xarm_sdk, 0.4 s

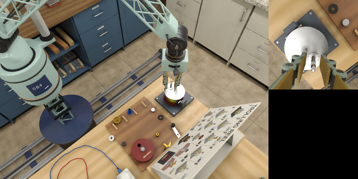R 705 555 113, 0 1 -100, -74 -67 0, 37. Camera 1101 30 1056, -45 31 -83, 65 75 -7
arm.set_servo_cartesian([704.8, 554.7, 112.8, -179.9, 0.4, -47.9])
arm.set_gripper_position(176)

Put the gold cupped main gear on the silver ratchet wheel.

arm.set_servo_cartesian([704.8, 554.7, 124.8, -179.8, 0.4, -47.9])
arm.set_gripper_position(167)
